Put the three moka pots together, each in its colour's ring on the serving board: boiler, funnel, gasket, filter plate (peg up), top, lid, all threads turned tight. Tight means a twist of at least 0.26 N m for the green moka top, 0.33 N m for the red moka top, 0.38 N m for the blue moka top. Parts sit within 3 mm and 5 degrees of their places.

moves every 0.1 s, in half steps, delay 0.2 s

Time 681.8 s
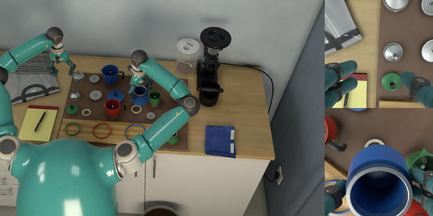C552 R487854547501600501569499572069t500456645i512542647m488542647e541812499 L394847575500600500600500496052t500535645i512466646m488466646e341803524

R492508462498480501500
R496502488
hold
hold
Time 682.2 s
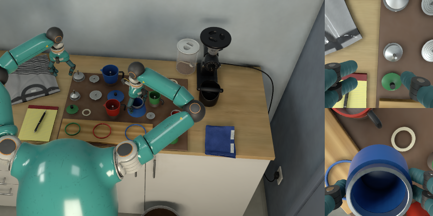C552 R485857534500600501553500585069t500456645i512542647m488542647e546813493 L394847575500600500600500496052t500535645i512466646m488466646e341803524

B500500499
B500500489
B500500474
B500500463
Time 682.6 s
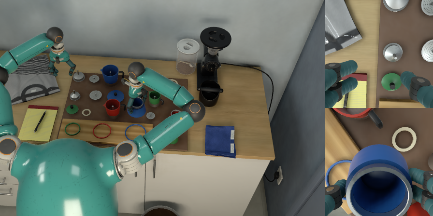C552 R486857533500600500554500584069t500456645i512542647m488542647e546813491 L396847575500600500600500495052t500535645i512466646m488466646e342803525

B500500464
B500500478
hold
R498498501
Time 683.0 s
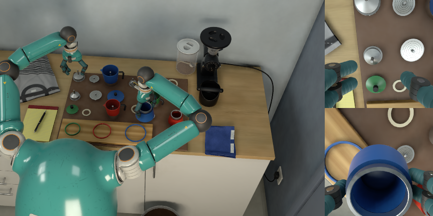C552 R496857527500600500562500578069t500456645i512542647m488542647e552813479 L410847577500600500599500485052t500535645i512466646m488466646e352803533

hold
hold
R498502497
R482518479
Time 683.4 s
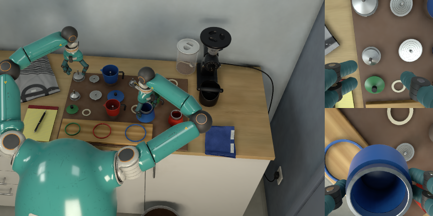C552 R495857527500600500562500579069t500456645i512542647m488542647e552813479 L409847577500600500599500486052t500535645i512466646m488466646e352803532

R466536458
R459544448
R460544450
R469538461
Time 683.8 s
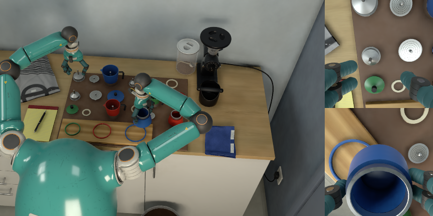C552 R491863521500600500562500579069t500456645i512542647m488542647e552814479 L410847577500600500599500485052t500535645i512466646m488466646e352803532

R477534472
R487530482
R494526492
R499520498
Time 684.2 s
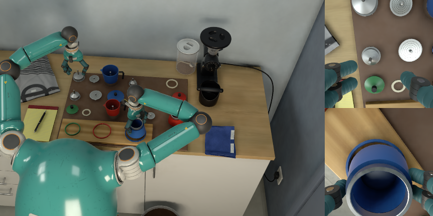C552 R484872512500600500562500579069t500456645i512542647m488542647e552817480 L410847577500600500599500486052t500535645i512466646m488466646e352803532

R500516500
hold
hold
hold
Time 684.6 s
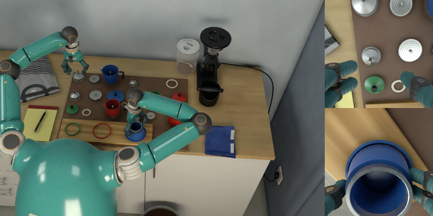C552 R484875512500600500562500578069t500456645i512542646m488542647e552818481 L409847577500600500599500486052t500535645i512466646m488466646e352803532

R500500500500500500500
hold
hold
hold
R500500500
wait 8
R500504500500502500500t500510499i500492499m500492499 L491516539t500505500i500495500m500495500
R500508500t500501500i500499500m500499500 L482534577
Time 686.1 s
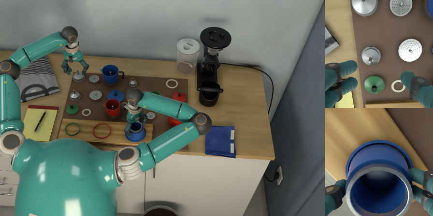C552 R484874512500600501562500578069t500456645i512542646m488542647e552818481 L410847577500600500599500485052t500535645i512466646m488466646e352803532

Rt500499500i500501500m500501500 L478552598i500495500m500495500
Rt500498500i500502500m500502500 L479562600
Rt500497500i500504500m500504500 L481560586t500501500
Rt500496500i500505500m500505500 L485550568
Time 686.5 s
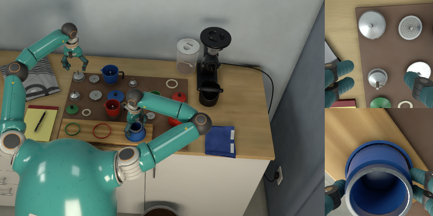C552 R484875512500600501563500578073t500453645i512544646m488544647e552819481 L405856593500600499599500486061t500540645i512461646m488461646e359808535

R502480499 L491532542
R502452499500498500500t500499500 L497512517503498500500
R499440498499498498500i500501500m500501500
R497444500
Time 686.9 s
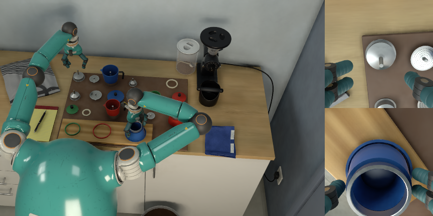C552 R484871512500600501562500578082t500450645i512548646m488548647e552817480 L403865605500600500599500486062t500540645i512461646m488461646e374816537

R498462501 L500500500
hold
hold
L504530499
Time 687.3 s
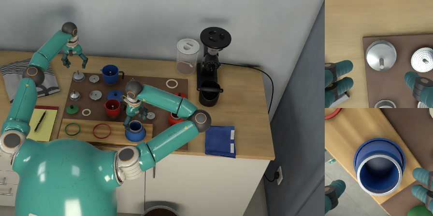C552 R484862512501600500562500579081t500450645i512549646m488548647e551814481 L403865605500600500599500487062t500540645i512461646m488461646e374816537

R500500500 L509560498
L506568498
L502556499
L500544500
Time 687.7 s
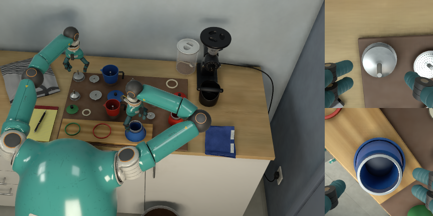C552 R484862512501600500562500579081t500450645i512549646m488548647e551814481 L404873605500600500599500487062t500540645i512461646m488461646e372819538

L500532500499500498500
L502522499
L500518500
hold
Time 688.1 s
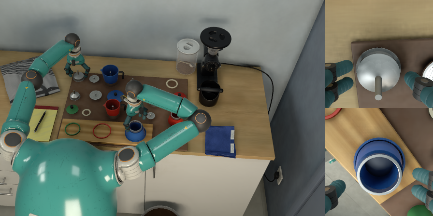C552 R484862512501600500562500579081t500450645i512549646m488548647e551814481 L404883605500600500599500486062t500540645i512461646m488461646e370825539

hold
hold
R496482508499518513500t500509500i500491500m500492500 L500500500500502500500t500492500i500508500m500508500
R490462517500536527500t500512500i500488500m500488500 L500500500500504500500t500488500i500512500m500512500
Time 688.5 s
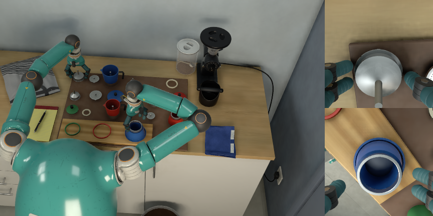C552 R484862512501600500562500579081t500450645i512549646m488548647e551814481 L404884605500600500599500486062t500540645i512461646m488461646e370825539

R488456524500548537500t500501500i500499500m500499500 Li500512500m500512500
R486458528498554541500t500505500i500496500m500496500 Lt500496500i500503500m500503500
R486458528492556543500t500500501i500499500m500499500e515490457 Lt500492498i500505499m500504499
R484458529486556545500t500507500i500494500m500494500 Lt500487496i500508498m500508498
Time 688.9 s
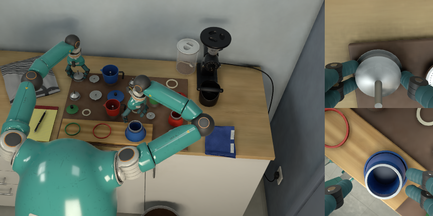C552 R481853517476597503582519553068t500457645i512542647m488542647e555813473 L404884605500600500599500485048t500534646i512468647m488468647e370825539

R483458527483554545500t500502500i500497500m500497500 Li500509498
R483458527479552545500t500504499i500497500m500497500 Lt500486497i500512498m500511498
R484460529474548546500t500509498i500493499m500493499
R484462529473546547500t500503500i500498500m500498500 L502494499
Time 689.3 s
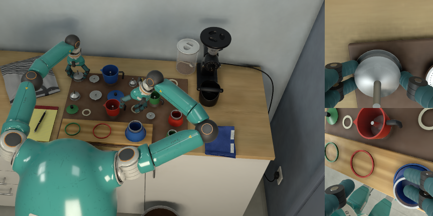C552 R476844523446584507584553512059t500462646i512538647m488538647e557812466 L404884605500600500599500485047t500532645i512468647m488468647e370826539

R483464527468544548500t500498500 L502462489498502491500
R482468526466538548500m500502500 L502428476497506480500
R482472526463534547500i500502500 L504412455497514462500
R483476527460532547500 L508410437497520448500
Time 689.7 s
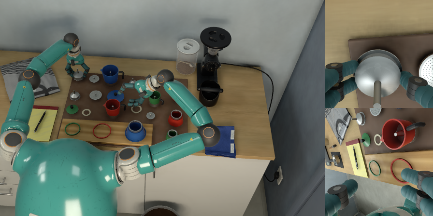C552 R472836529425565510562575476054t500464645i512535646m488535647e558813463 L404878603505600499598495484047t500532645i512468647m488468647e367824539

R481476529457528546500 L508408427498524440500e373488469
R481474529454524549500 L509408421499526434500
R481474529452520550500e499518516 L511412420502524432500
R479474528452516550500e497516520 L512416419505522429500
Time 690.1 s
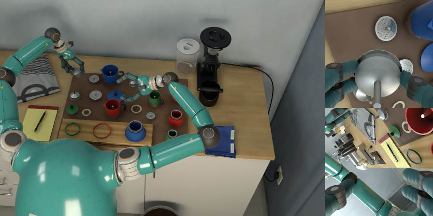C552 R467829536407535513519574436057t500462645i512537646m488536646e559817464 L408855587548588494582453467047t500532645i512468647m488468647e336819532

R467476529451510548500 L512422419508520430500
R454478529453506547500 L511426420512518429500
R438484523468504531500 L514430421514516428500
R427492516487500512500 L515436419514512428500
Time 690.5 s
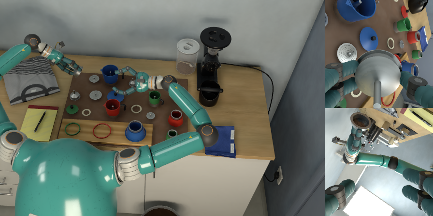C552 R460822543401505514490547412057t500462645i512537646m488536646e558823471 L411837569584553489542424451047t500532645i512468647m488468647e316826521

R449496508498500504500 L526444421515508429500
L540452429514504438500e478564477
L559468449509502458500e509550506
R502500499 L570486473503502480500e530530527
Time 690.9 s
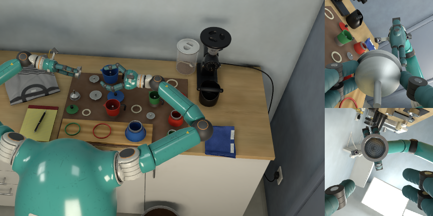C552 R450821545401500514487540409057t500462645i512537646m488536646e555826478 L416824554598513487503419441047t500532645i512468647m488468647e307835513

L550496490
hold
hold
hold
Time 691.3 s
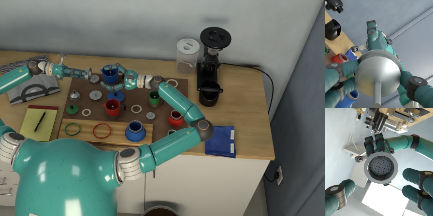C552 R450821545401500515487541410057t500462645i512537646m488536646e555826478 L428821548599500486491421439047t500532645i512468647m488468647e311842516

hold
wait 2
R500500500 L501502502
hold
hold
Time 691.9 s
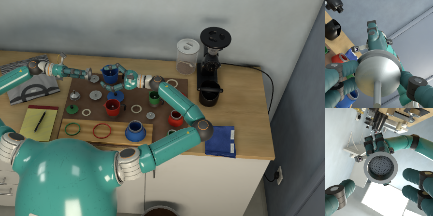C552 R450821545401500514487541410057t500462645i512537646m488536646e555826478 L428821548599500486491421439047t500532645i512468647m488468647e311842516

hold
R477500502500498500500
R454500504
R449500505499498498500 L498500501
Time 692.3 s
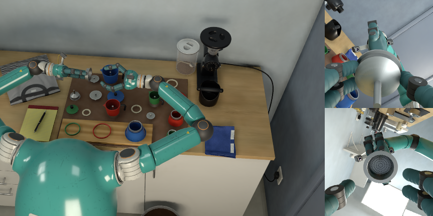C552 R448821545401500514487541410057t500462645i512537646m488536646e554826480 L428821548599500486491421439047t500532645i512468647m488468647e311842517

R458500504
R468500501
R476500501
R482500503
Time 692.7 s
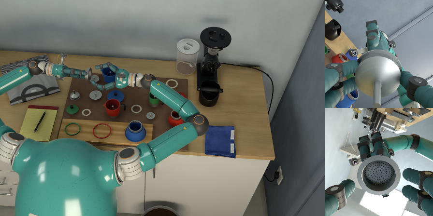C552 R439821546401501513488540409057t500462645i512537646m488536646e551827485 L428821548599500486491421439047t500532645i512468647m488468647e311842517

R487500502
R493500500
hold
hold
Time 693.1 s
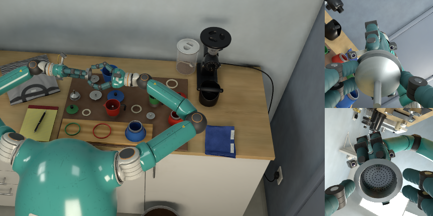C552 R435821546401501513488540409057t500462645i512537646m488536646e549827488 L428821548599500486491421439047t500532645i512468647m488468647e311842517

Rt500504500i500496500m500496500
R500500503498498501500t500512500i500488500m500488500
Rt500501500
Rt500501500i500501500m500500499
Rt500507499i500496499m500496499
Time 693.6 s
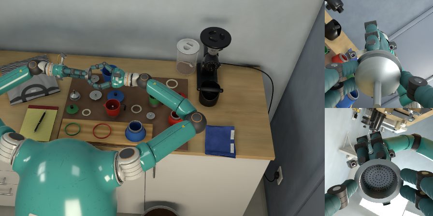C552 R436821546401500512489540409047t500467645i512531647m488531647e549827488 L428821548599500486491421439047t500532645i512468647m488468647e311842517

Rt500509499i500496499m500496499 L503500498500500500500
Rt500509499i500494499m500494499 L502500499
Rt500507499m500494499
Rt500508498i500494499m500493499
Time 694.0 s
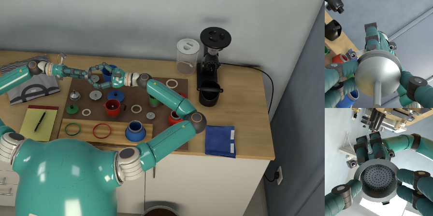C552 R436821546401500512489540409042t500471645i512529646m488529646e549827488 L428821549599500486492421439047t500532645i512468647m488468647e311842516

hold
Ri500493499
hold
Lt500490498i500509498m500508498
R499500498499502498500 L502500499500502500500t500497500i500503500m500503500
R499500498499504498500 Lt500501500i500499500m500499500
L502500499500502500500t500502500i500498500m500498500
Lt500503500i500497500m500496500
Lt500504500i500496500m500496500
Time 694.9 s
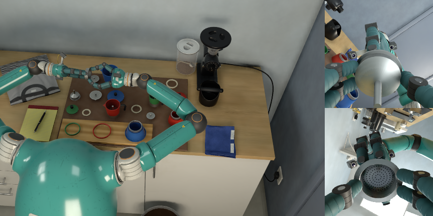C552 R436821546401501514488539409042t500471645i512529646m488529646e549826488 L428821548599500485491421439049t500533646i512467647m488467647e311842517

R506500501 L496500501t500505500i500495500m500496500
R536500496500498500500 L465500506500498500500i500496500
R569500489503498498500e527490455 L434504511499496506500t500502500i500498500
R584504476512498479500 L436518515493498525500
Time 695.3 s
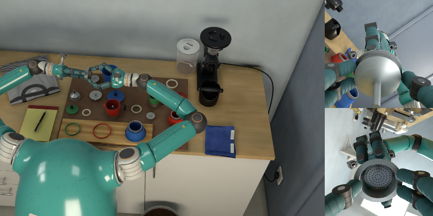C552 R436821546401501514488539409042t500471645i512529647m488529646e549826488 L427821548599500485491421439056t500537646i512464647m488464647e311842517

R580508464522496459500 L457534519487500547500
R564510458528492450500 L484544522485496561500
R548514457530488443500 L504550519484492566500
R539516459529486441500 L511550519487490567500
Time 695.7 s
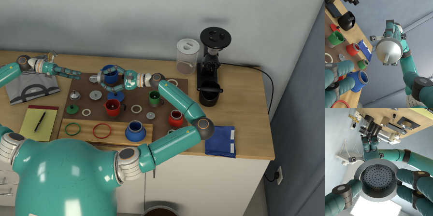C552 R452823541402515513496549413042t500471645i512529647m488529646e555819475 L415826552598517486506418443060t500539646i512462647m488463647e305834511

R536516458527484443500 L514548519487486567500
R538518457526478441500 L516552518490482567500
R536520458523474441500 L516554518491480566500
R535526460521472440500 L516556518493478565500e581456542
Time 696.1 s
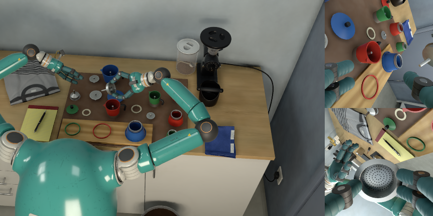C552 R463828530419557510534562429042t500471645i512529647m488529646e556809467 L417839557575565489556429456060t500539646i512462647m488462647e317819521

R535534460517470443500 L516558518497478564500e586458539
R535538457514466445500e488484514 L516560518500476564500
R535540457511464445500e487484517 L516560518502474563500
R534540458507464442500e485482523 L513548515505478554500
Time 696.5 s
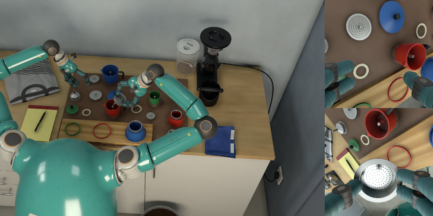C552 R472835521449586506573547451041t500471645i512529647m488529646e554805468 L419853561536593495589464471060t500539646i512462647m488462647e336811530

R532542459503464446500 L510540510505484541500
R527536465500466453500 L506524505502490523500
R523526473498474464500
R513514483497486480500
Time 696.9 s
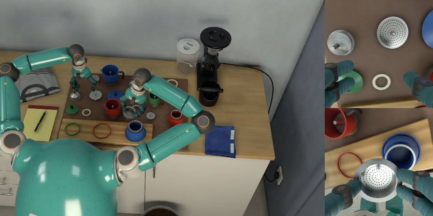C552 R481844512487599502596513477041t500471645i512529647m488529646e551803474 L421863564501600500599499485060t500539646i512462647m488462647e353808534

hold
R500502500
hold
R498500501500500500500
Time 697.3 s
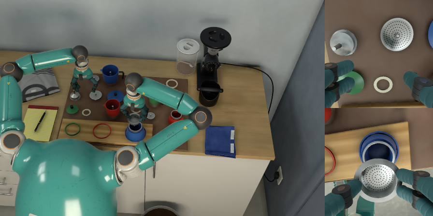C552 R483847509500600501599500486041t500471645i512529647m488529646e550802476 L421863564500600500599500486060t500539646i512462647m488462647e353808534

hold
hold
hold
hold
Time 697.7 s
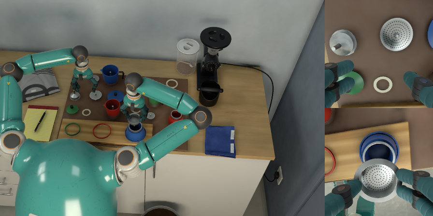C552 R483847509500600501599500486041t500471645i512529647m488529646e550802476 L421863564500600500599500486060t500539646i512462647m488462647e353808534

R503524508
R505546516499500498500
R505552514
R503548510 L500500500
R502540506
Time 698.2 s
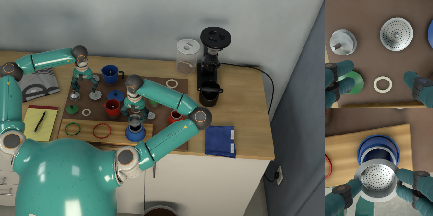C552 R484855512500600500599500486041t500471645i512529647m488529646e550805477 L421863564500600499599500486060t500539646i512462647m488462647e353808534

R501532502
R500526500
R500524500e502502499
R500520500
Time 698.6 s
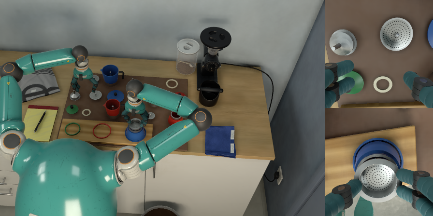C552 R484863512500600500599500486042t500471645i512529647m488529646e551808478 L421863564500600500599500486060t500539646i512462647m488462647e353808534

R500514500
hold
hold
R500502500498502501500t500507499i500495499m500495499
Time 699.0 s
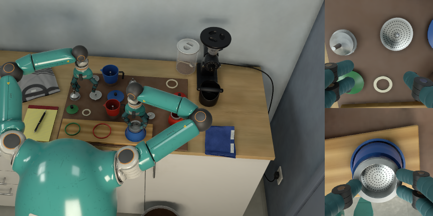C552 R484865512500600500599500486042t500470645i512529647m488529646e551808478 L421863564500600500599500486060t500539646i512462647m488462647e353808534

R500498500t500501500i500500499m500499500
R500496500t500494500i500506500m500505500
R500494500t500492500i500508500m500508500
R500490500
R503486500
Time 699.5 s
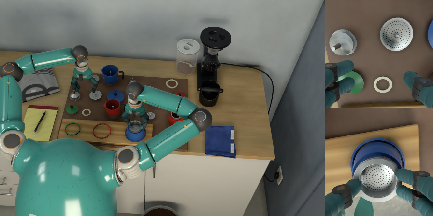C552 R484865512500600499599500485046t500468645i512531646m488531646e551808478 L421863564500600499599500486060t500539646i512462647m488462647e353808534

R518480507
R536474516500498500500
R563476528
R587484540
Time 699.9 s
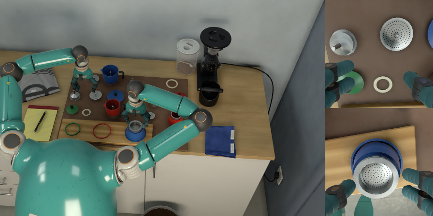C552 R487861514500600500599500485057t500463645i512536646m488536646e552808475 L421863564500600500599500486060t500539646i512462647m488462647e353808534

R598496545
R596508543
R582512537
R563512528
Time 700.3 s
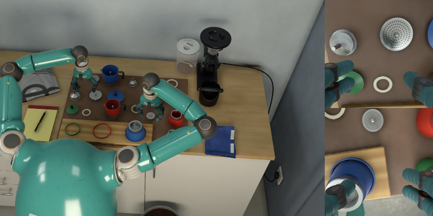C552 R503859521499600500599500486057t500463645i512536646m488537646e555809468 L421863564500600500599500486060t500539646i512462647m488462647e353808534

R533506515
R509502506
hold
hold
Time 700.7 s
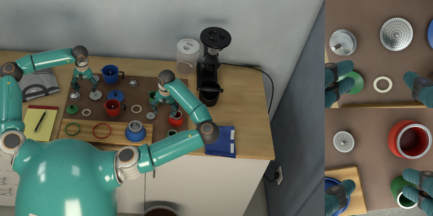C552 R517861527499600499599500486057t500463645i512537646m488537646e557811465 L421863564500600500599500486060t500539646i512462647m488462647e353808534

hold
hold
B500500504
R500500500 B500500517
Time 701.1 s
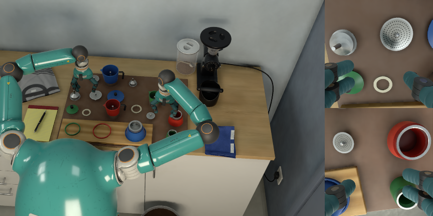C552 R517861528500600500599500486057t500463645i512537646m488537646e557811465 L421863564500600500599500486060t500539646i512462647m488462647e353808534

B500500535
B500500550
B500500560
B500500563
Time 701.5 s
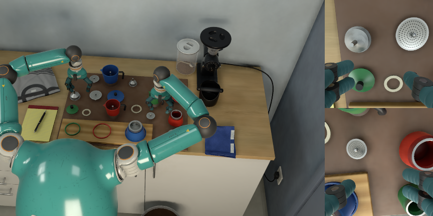C552 R509861534500600500600500493057t500463645i512537646m488537646e555811472 L411863563500600500600500493060t500539646i512462647m488462647e347808531

B500500560
B500500551
B500500536
B500500519
